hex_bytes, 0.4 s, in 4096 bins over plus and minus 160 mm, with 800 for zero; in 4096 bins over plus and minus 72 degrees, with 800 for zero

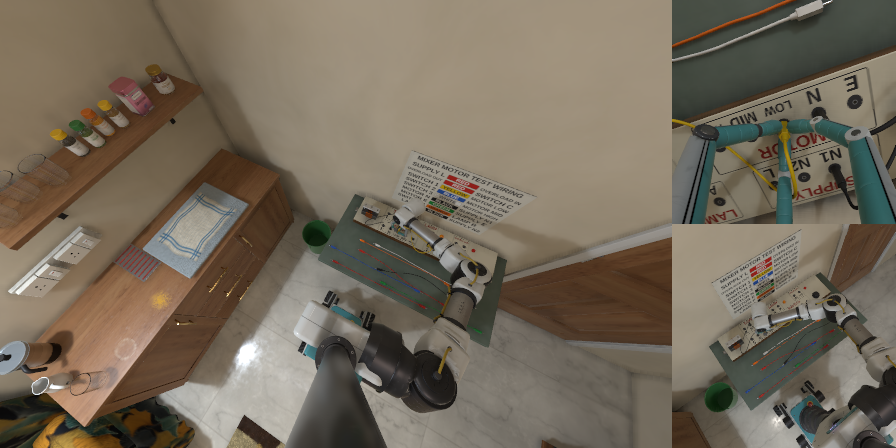R 352 1169 497, 2 100 5, -22 -4 97, 8, tips 0 -9 199, 8 6 199, -10 7 200. Base. Camera 1992, 0 91 42, 100 0 0

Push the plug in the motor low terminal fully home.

7C37B66B8800800800E9D8007AD7FA84E82E7FC7B68287F78007FF800
